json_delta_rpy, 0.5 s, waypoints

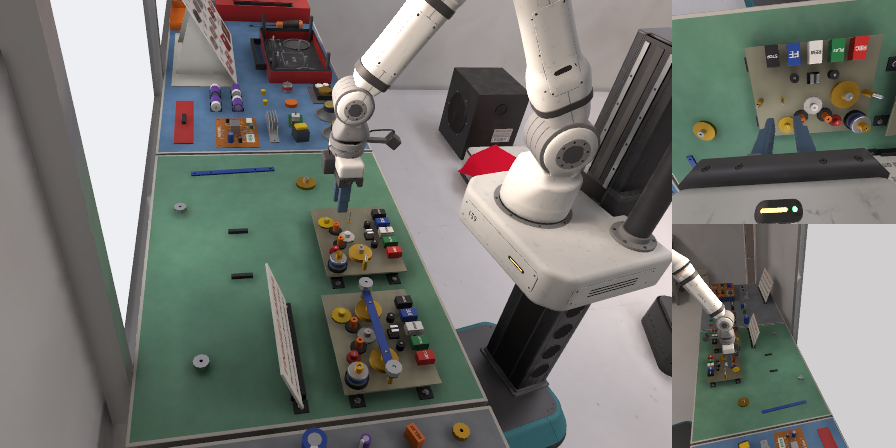R 456 -119 83, -1 1 -100, 18 98 0, 26. Base. Camera 852 659 730, -35 -69 -63, -92 37 10

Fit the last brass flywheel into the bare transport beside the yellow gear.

{"arm": {"position": {"x": 6.5, "y": -174.5, "z": -33.2}, "rotation": {"roll": -0.2, "pitch": 0.0, "yaw": 0.0}}, "base": {"forward": -0.1, "left": 0.0, "turn_left": 0.0}}
